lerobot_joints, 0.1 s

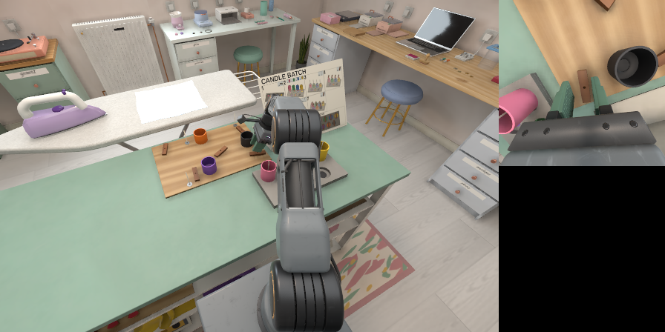R joints 26 55 65 24 66 68, 604 -190 62, 9 36 -93, 97 -26 0, 31. Torso joints 461. Base. Head -26 48. Camera 11 132 687, 60 -29 -74, -44 -90 0
{"j1.pos": 26.2, "j2.pos": 55.1, "j3.pos": 65.1, "j4.pos": 23.7, "j5.pos": 66.4, "j6.pos": 68.0, "grip.pos": 33, "t1.pos": 460.6, "forward.pos": 0.0, "left.pos": 0.0, "turn_left.pos": 0.0, "pan.pos": -26.0, "tilt.pos": 48.0}

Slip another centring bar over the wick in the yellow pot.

{"j1.pos": 26.2, "j2.pos": 56.0, "j3.pos": 65.0, "j4.pos": 23.9, "j5.pos": 65.6, "j6.pos": 67.8, "grip.pos": 33, "t1.pos": 460.5, "forward.pos": 0.0, "left.pos": 0.0, "turn_left.pos": 0.0, "pan.pos": -26.1, "tilt.pos": 48.0}
